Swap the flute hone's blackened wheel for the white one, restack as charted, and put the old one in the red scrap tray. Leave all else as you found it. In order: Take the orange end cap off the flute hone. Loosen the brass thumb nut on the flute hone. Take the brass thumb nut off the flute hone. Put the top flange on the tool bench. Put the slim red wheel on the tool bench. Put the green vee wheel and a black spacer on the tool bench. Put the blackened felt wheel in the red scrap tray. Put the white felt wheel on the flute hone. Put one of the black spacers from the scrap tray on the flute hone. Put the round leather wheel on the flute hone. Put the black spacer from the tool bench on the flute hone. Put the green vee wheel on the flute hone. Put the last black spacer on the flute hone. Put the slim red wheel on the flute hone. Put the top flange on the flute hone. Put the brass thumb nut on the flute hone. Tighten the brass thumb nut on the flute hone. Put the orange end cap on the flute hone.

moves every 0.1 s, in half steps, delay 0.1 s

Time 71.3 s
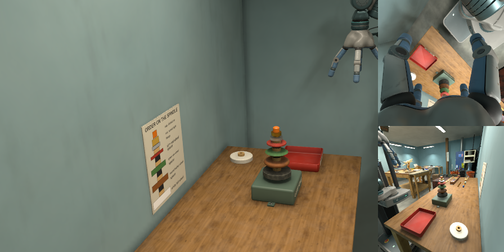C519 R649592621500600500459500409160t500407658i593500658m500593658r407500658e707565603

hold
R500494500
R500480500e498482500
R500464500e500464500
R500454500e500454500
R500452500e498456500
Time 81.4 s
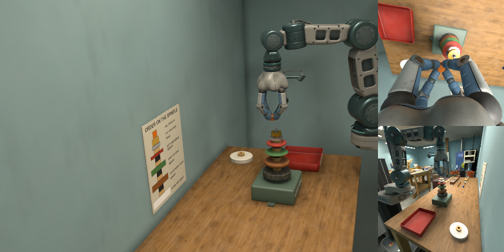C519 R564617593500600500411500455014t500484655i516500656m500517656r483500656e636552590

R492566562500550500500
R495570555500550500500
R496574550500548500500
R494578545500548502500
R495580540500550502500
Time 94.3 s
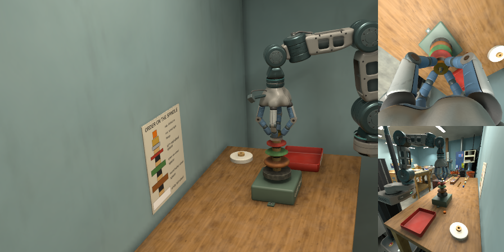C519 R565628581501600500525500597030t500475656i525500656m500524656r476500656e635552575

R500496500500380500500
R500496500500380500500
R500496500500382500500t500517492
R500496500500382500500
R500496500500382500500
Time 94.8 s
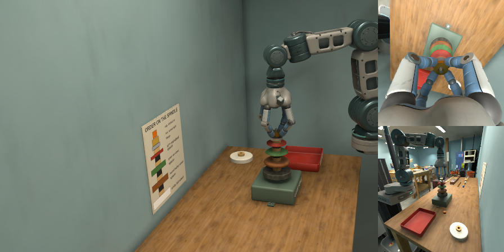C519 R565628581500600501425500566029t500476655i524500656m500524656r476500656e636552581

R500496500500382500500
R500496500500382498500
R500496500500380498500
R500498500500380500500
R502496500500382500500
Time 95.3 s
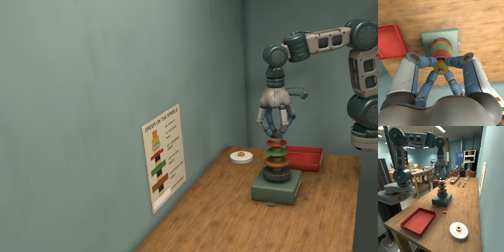C519 R565628581500600500407500463029t500476656i524500656m500524656r476500656e636552586

R500496500500382500500
R500498500500382500500
R502496501500382500500
R500496502500380500500
R500498500500380502500
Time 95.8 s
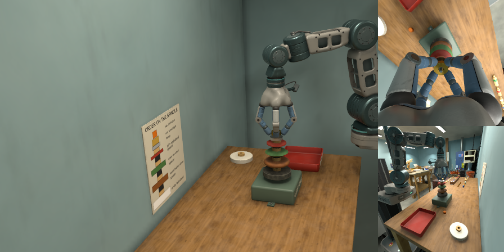C519 R565628581500600500479500402029t500476656i524500656m500524656r476500656e636553590

R500496500500382502500
R500496500500382500500
R500498500500382500500
R500498500500390502500
R500496500500430502500
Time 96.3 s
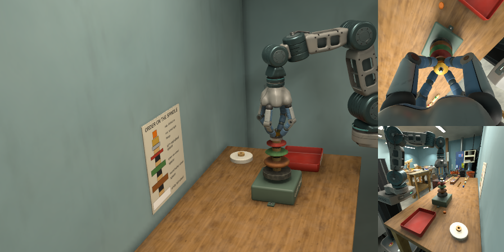C519 R565628581500600499584500445029t500476656i524500656m500524656r476500656e635553594

R500498500500474500500
R500498500500496500500
hold
Rt500513494i477500488m500477488r522500489
Rt500504498i492500497m500492497r508500497
Rt500499500i501500500m500501500r499500500
Rt500497500i503500500m500503500r497500500
R500498500500508500500t500497500i503500500m500503500r497500500
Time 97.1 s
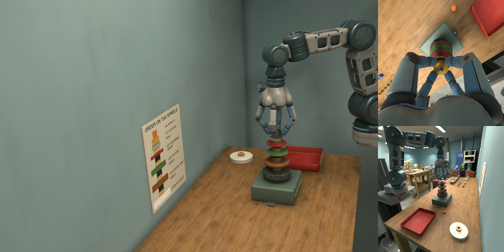C519 R565627581500600500593500464032t500474656i525500657m500525657r475500657e635553594

R500498500500548500500
R500500500500592500500t500499500
R500500500500614500500i502500500m500503500r498500500
R500500500500618500500t500498501i503500500m500503500r497500500
R502500501500620500500t500497501m500503500
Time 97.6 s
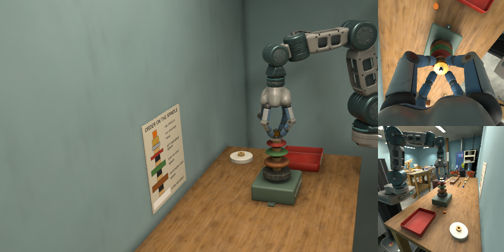C519 R565627581499600500560500420038t500472656i529500657m500528657r472500657e636553593

R500500502500620500500r497500501
R500500500500618500500t500498501i501500501
R500500500500618500500
R500500500500618500500m500501500
R500500500498618500500
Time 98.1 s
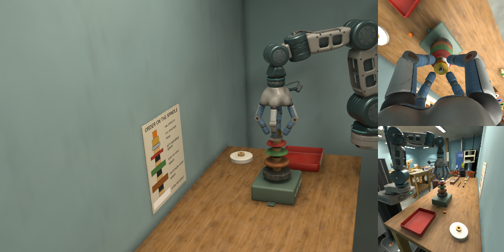C519 R565627581499600501455500411044t500468657i531500657m500531657r468500657e636552589

R500500500498618500500
R500500500500618500500
R500500500500618498500
R500500500500618500500
R500500500500618500500
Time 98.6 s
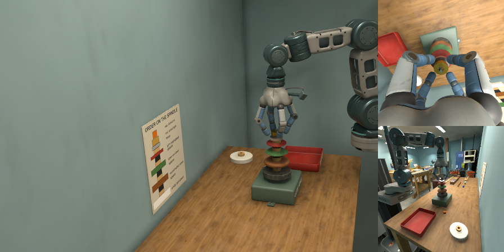C519 R565627581500600501401500488045t500468657i532500658m500532657r468500657e636552585

R500500500500618500500
R500500500500620500500
R500500500500620500500
R500498500500618500500
R500498500500618502500
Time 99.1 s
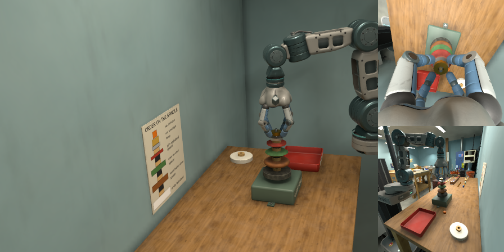C519 R565627581501600500445500583045t500468657i532500658m500532657r468500657e635552579

R500500500500618502500
R502500500500618500500
R500500500500618500500
R500500500500610500500
R500500500500570500500
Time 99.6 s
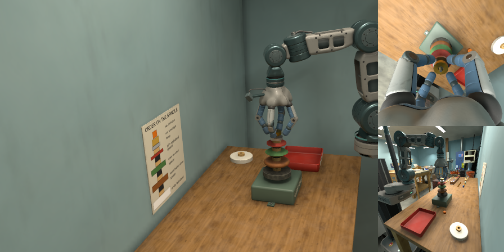C519 R565627581501600500558500581045t500468657i532500658m500532657r468500657e635552573

hold
hold
hold
Rt500505500i494500500m500496501r505500500
hold
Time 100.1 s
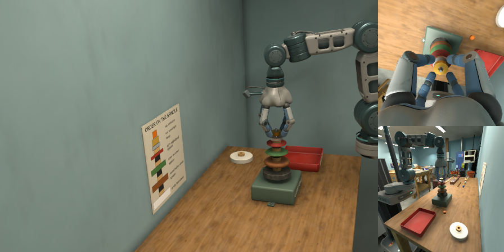C519 R565627581501600500580500560045t500468657i531500658m500532657r468500658e635552572

Rt500505500i494500500m500496500r505500500
R500498500500492500500t500504500m500495500r504500500
R500498500500452500500t500506498i490500496m500490496r509500496
R500500500500408500500t500512494i480500490m500481491r519500491e504498524
R502500501500386500500t500514493i476500488m500478489r522500489
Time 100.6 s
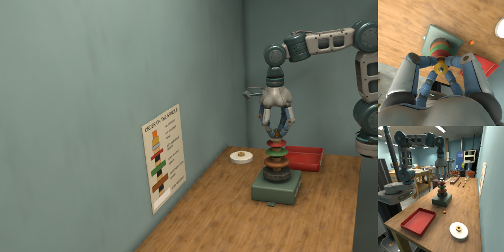C519 R565627581501600500563500577032t500475657i525500658m500526657r474500657e635552572

R502498501500382500500i476500488m500478489r522500489
R500498500500382500500t500517492i472500484m500474486r527500485
R500498502500382500500t500519490i469500481m500471483r529500483
R500498502500380500500r530500483
R500498502500380500500
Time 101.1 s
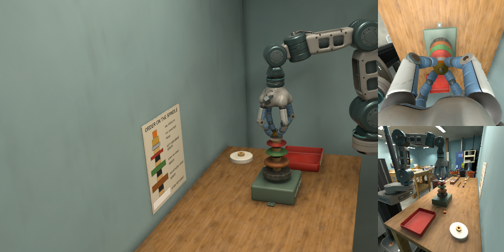C519 R565627581500600501461500592030t500476656i524500657m500524656r475500656e636552579

R500498502500382498500i469500482
R500498502500382498500
R500498502500382500500
R500498502500382500500
R500498500500382500500
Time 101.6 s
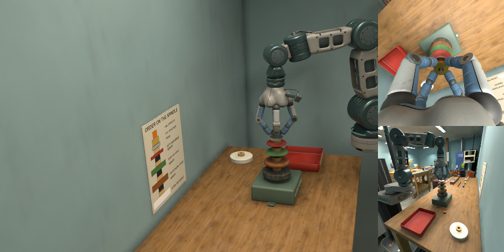C519 R565627581500600501400500507029t500476656i524500657m500524656r476500656e636552584

R500498500500382500500
R500498500500380500500
R500498500500380500500
R500498500500382500500
R500498500502382500500
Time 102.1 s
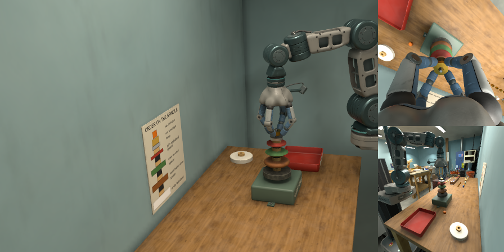C519 R565627581500600500449500414029t500476656i524500657m500524656r476500656e636552589

R500498500502382500500
R500498500500382500500
R500498500500380500500
R500498500500380500500
R500498500500382500500
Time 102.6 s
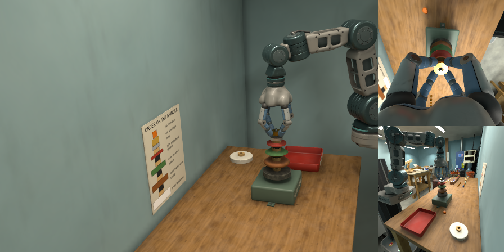C519 R565627581500600500553500415029t500476656i524500657m500524656r476500656e635553593

R500498500500390502500
R500498500500430502500
R500498500500474500500
hold
hold
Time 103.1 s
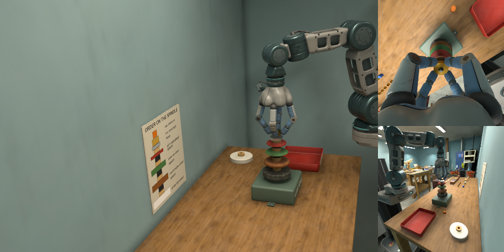C519 R565627581500600500593500464029t500476656i524500657m500524656r476500656e635553594

hold
hold
R500496500
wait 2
Rt500509496i483500492m500485493r516500493
Rt500499500i499500500m500499500r499500500
Rt500498500i502500500m500502500r498500500
R502496500500508500500t500496500i504500500m500504500r496500500
R500498500500548500500
R500500500500592500500
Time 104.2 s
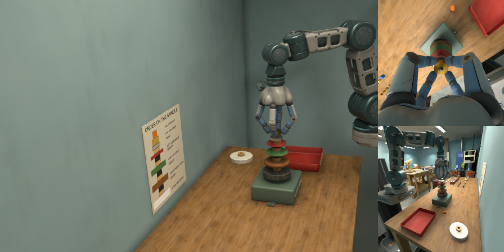C519 R565626581500600500591500458036t500473656i527500657m500528657r472500657e635553594

R500502500500614500500t500498500i503500500m500502500r498500500
R502500500500618500500t500498501i503500500m500502500r498500500
R502500500500620500500t500498501i503500500r498500500
R500500500500620500500t500498501m500502501
R500500500500618500500r498500500
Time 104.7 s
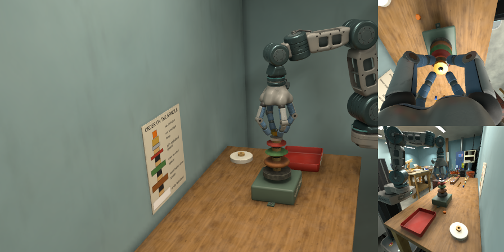C519 R565627581499600500508500400042t500469657i531500657m500530657r469500657e636552592

R500500500500618500500
R500500500500618500500t500499500
R500500500500618500500
R500500500500618500500
R500500500498618500500
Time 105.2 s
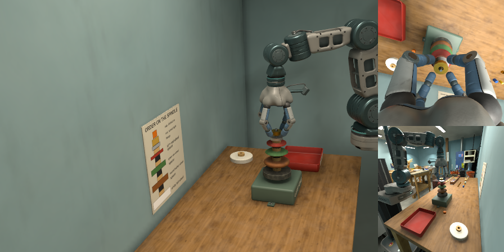C519 R565627581500600501415500447045t500468657i532500657m500532658r468500657e636552587

R500500500498618500500
R500500502500618500500
R500500500500618500500
R500500500500618500500
R500500500500620500500
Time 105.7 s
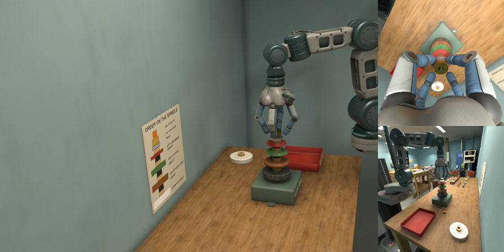C519 R565627581500600501414500551045t500468657i532500657m500532658r468500657e636552583

R500500500498620500500
R500498500498618500500
R500498500500618500500
R500500500500618500500
R500500500500618500500
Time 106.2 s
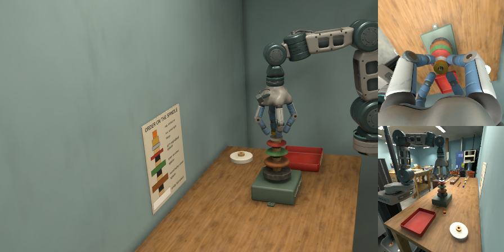C519 R565627581501600500507500600045t500468657i532500657m500532658r468500657e636552577

R500500500500618500500
R500500500500610500500e501500485
R500500500500570500500
hold
hold
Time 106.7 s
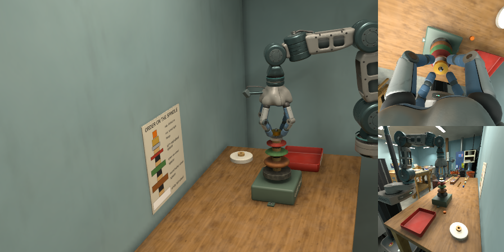C519 R565627581500600499579500561045t500468657i532500657m500532658r468500657e635552573

hold
hold
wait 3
Rt500504500i495500500m500495500r504500501
hold
Rt500504500m500495500
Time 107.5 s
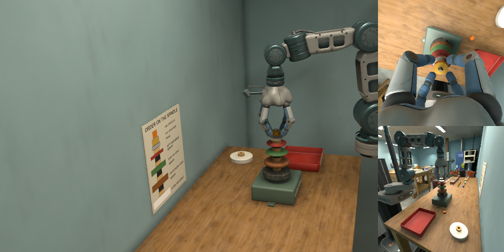C519 R565627581500600499580500560041t500470657i530500657m500530658r469500657e635552572

R500500500500492500500t500505500i496500500m500496500r505500500
R500500500500452500500t500503499i496500498m500495498r506500498
R500500500500408500500t500509496i486500494m500485493r516500493
R500500502500386500500t500516492i475500487m500474486r525500487
R500500502500382500500t500519490i469500483m500469482r530500483
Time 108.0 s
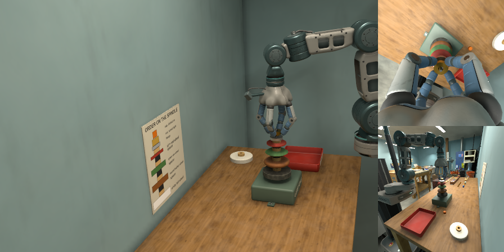C519 R565627581501600499546500589031t500475656i525500656m500525657r475500657e635552574

R500498502500382500500
R500498500500382500500i471500483
R502498501500382500500
R502498501500380500500
R500498502500380500500
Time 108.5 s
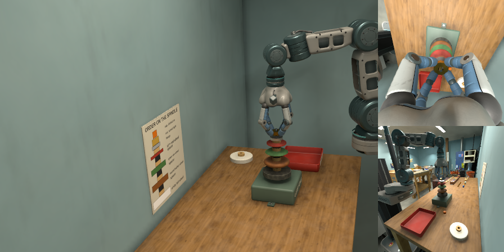C519 R565627581500600500442500581029t500476656i524500656m500524656r476500656e636552580

R500498502500382500500
R500498502500382500500
R500498502500382500500
R500498502500382500500
R500498502500382500500
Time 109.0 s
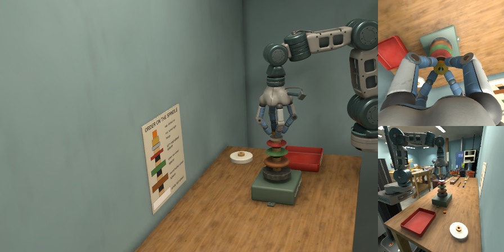C519 R565627581500600500401500485029t500476656i524500656m500524656r476500656e636552585

R500498502502380500500
R500498502502380500500
R500498502500382500500
R500498502500382500500
R500498502500382500500
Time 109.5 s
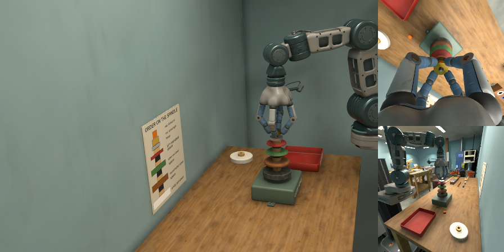C519 R565627581499600500469500405029t500476656i524500656m500524656r476500656e636552590

R500498502502382500500
R500498502500382500500
R500498502500382500500
R500498500500380500500
R500498500500388502500
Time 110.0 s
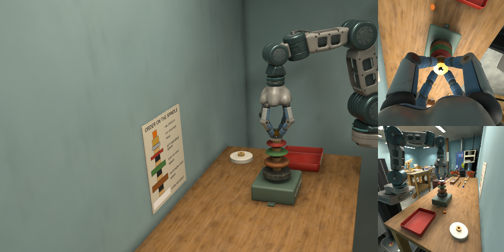C519 R565627581500600500562500422029t500476656i524500656m500524656r476500656e635553593

R500498500500430502500
R500498500500474500500
R500498500500496500500
hold
Rt500513494i477500488m501477488r522500488
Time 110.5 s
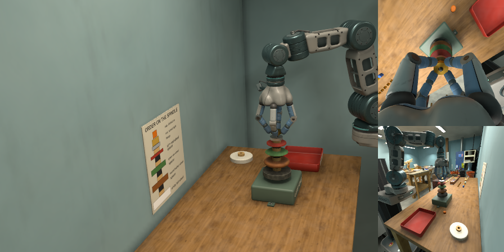C519 R565627581500600500593500464029t500476656i524500656m500524656r476500656e635553594

Rt500505498i492500497m500492497r508500497
Rt500499500i501500500m500501500r499500500
Rt500497500i503500500m500503500r497500500
R500500500500508500500t500497500i503500500m500503500r497500500
R500500500500548500500
R500500500500592500500
R500500500500614500500t500499500i503500500m500503500r497500500
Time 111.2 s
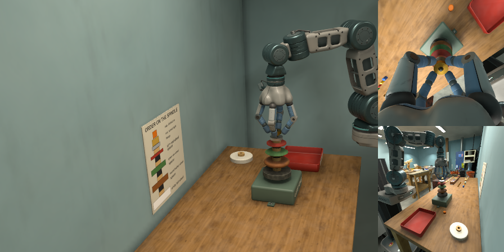C519 R565626581500600500587500451037t500472656i527500657m500528657r472500657e635553594

R500500500500620500500t500498501m500503500
R502500501500620500500t500497501i503500500m500503500
R502500501500618500500r498500500
R500498500500618500500i502500501
R500500498500618500500
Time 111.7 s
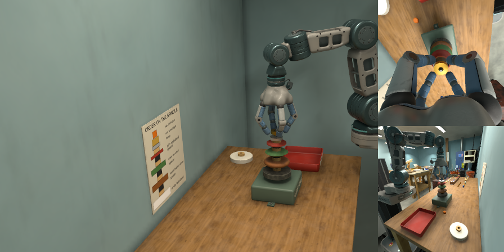C519 R565626581499600500498500400043t500469657i531500657m500531657r469500657e636552591

R500500500500618500500
R500500500498618500500
R500500500498618500500
R500500500500620500500m500501501
R500500500500618498500
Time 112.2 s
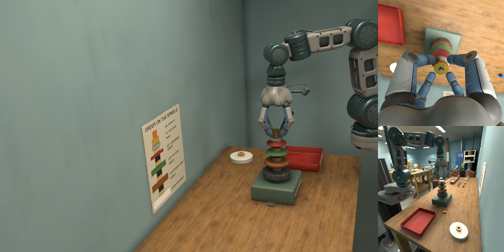C519 R565626581499600500410500456043t500469657i532500658m500531657r468500657e636552587

R500500500500618500500
R500500502500618500500t500499501
R500500500500618500500e501500487
R500500500500618500500
R500500502500618500500
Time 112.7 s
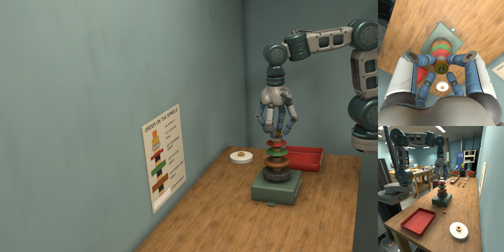C519 R565626581501600501414500551045t500468657i532500658m500532658r468500657e636552582

R500498500500618500500
R500498498500618502500
R500500500500620502500
R502500500500620500500
R500500500500618500500
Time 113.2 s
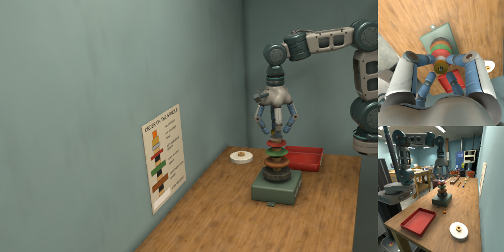C519 R565626581500600500518500598046t500468658i532500658m500532658r468500657e636552576

R500500500500610500500
R500500500500570500500
hold
hold
hold
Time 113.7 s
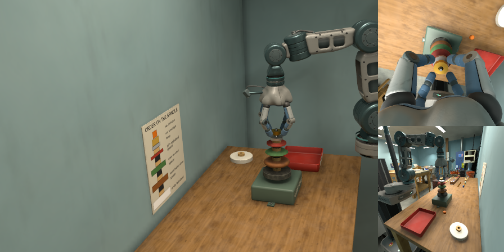C519 R565626581501600499580500560046t500468658i532500658m500532658r468500657e635552572

Rt500506500i495500500m500494500r504500501
hold
Rt500506500i495500500m500494500
R500498502500492500500t500504500i495500500m500496500r505500500
R500498502500452500500t500506498i492500497m500491497r508500497
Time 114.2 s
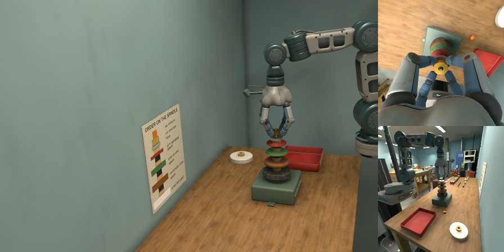C519 R565626581501600500580500561034t500473658i527500658m500527658r472500658e635552572

R500498500500408500500t500511494i485500492m500484492r516500492
R502496500500386500500t500510495i487500494m500486493r513500494
R502494500500382500500t500507496i491500496m500490495r509500496
R502494500500382500500t500511495i486500493m500485492r514500493
R502494500500382500500t500517492i477500488m500476487r523500488
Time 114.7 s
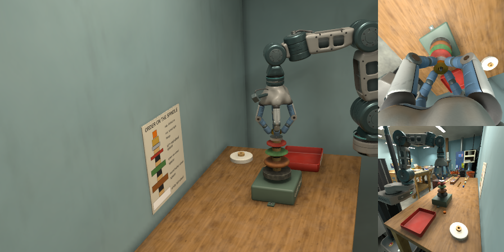C519 R565626581501600500514500599031t500475657i525500657m500525657r475500657e636552576

R502494501498380500500t500519490i473500485m500472484r527500485
R502494501498380500500t500520490i472500484m500471483r528500484
R502494501500382500500
R502494501500382500500t500520490i471500484m500470483r528500484
R502494501500382500500
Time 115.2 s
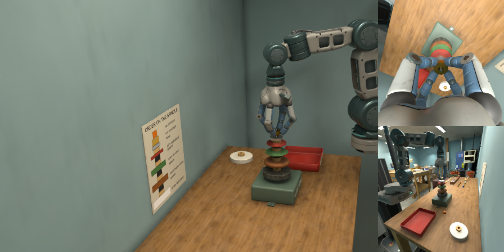C519 R565626581500600500418500558029t500476657i524500656m500524657r476500656e636552582

R502494501500382500500
R502494501500382500500
R502494501502380500500
R500494502502380500500
R500494502500382500500
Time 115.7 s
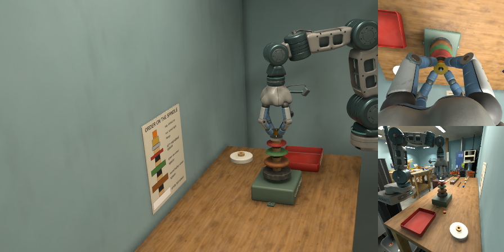C519 R565626581500600501417500444029t500476657i524500656m500524657r475500656e636552587

R500494502500382500500
R500494502500382500500
R500494502500382500500
R500494502500382500500
R500494502500382502500
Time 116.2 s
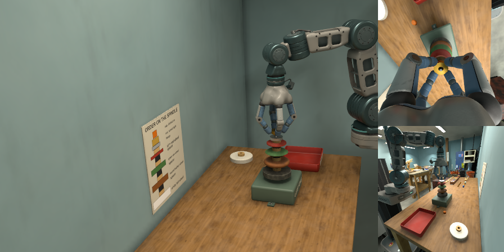C519 R565626581500600500512500401029t500476656i524500656m500524657r475500656e636552591

R500494502500382502500
R500498500500380500500
R500500500502388500500
R502500500500430500500
hold
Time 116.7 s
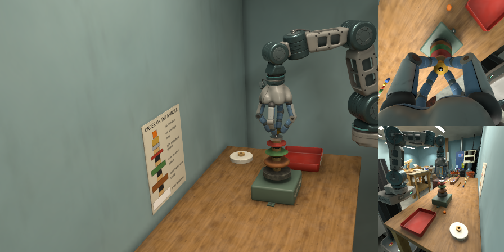C519 R565625581500600500592500460029t500476656i524500656m500524657r476500656e635553594

R500500500500496500500
hold
hold
hold
hold
R500478500
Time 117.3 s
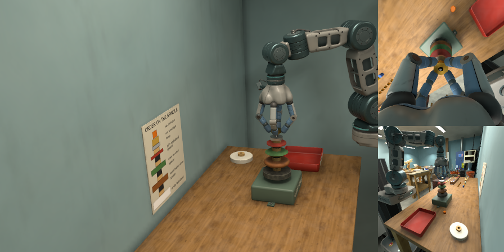C519 R565626581500600500593500464029t500476656i524500656m500524657r476500656e635553595

R500458500
R499458496500504500500
R494468491500510500500
R477482471500520500500
R461500450500532500500
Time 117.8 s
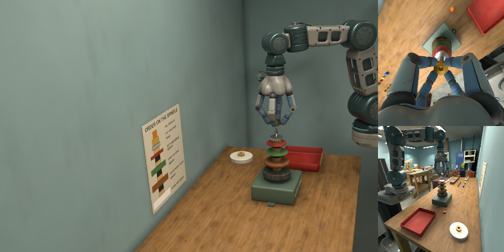C519 R564618580500600500592500461029t500476656i524500656m500524657r476500656e635553594

R453528439500544500500
R453552439500548500500
R458568444500550500500
R461576448500550502500
R466580455500550502500
